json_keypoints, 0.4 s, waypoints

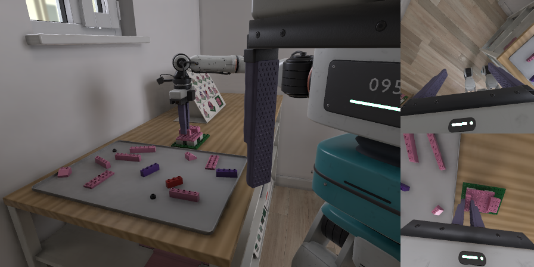R 198 -647 69, 0 0 -100, -76 -64 0, 14. L 428 104 263, 0 0 -100, 0 -100 0, 128. Base. Camera 582 201 386, -44 -83 -34, -88 48 -3
{"right": {"points": [198.3, -646.4, 188.5, 211.0, -635.6, 68.4, 184.6, -657.8, 68.6]}, "left": {"points": [428.1, 104.1, 383.5, 428.2, 30.0, 263.5, 428.2, 178.0, 263.4]}, "base": [0.0, 0.0, 0.000]}

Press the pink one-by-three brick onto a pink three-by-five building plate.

{"right": {"points": [198.5, -646.5, 174.2, 205.8, -640.4, 54.1, 190.5, -653.3, 54.2]}}
